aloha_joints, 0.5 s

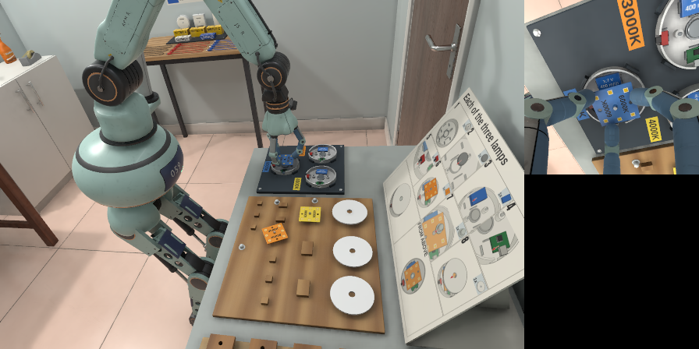R joints -1 27 117 0 28 47, 410 5 49, -1 0 -100, 70 -72 -1, 45, tips 0 -29 146, 27 16 146, -27 16 147. Torso joints 264. Base. Camera 596 -784 617, -25 75 -61, 97 20 -14
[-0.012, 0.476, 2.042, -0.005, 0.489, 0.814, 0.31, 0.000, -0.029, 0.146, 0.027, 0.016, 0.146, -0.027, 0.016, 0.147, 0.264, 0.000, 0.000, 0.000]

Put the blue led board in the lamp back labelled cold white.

[-0.013, 0.488, 2.050, -0.018, 0.463, 0.826, 0.21, 0.000, -0.014, 0.141, 0.009, 0.005, 0.138, -0.008, 0.005, 0.139, 0.264, 0.000, 0.000, 0.000]
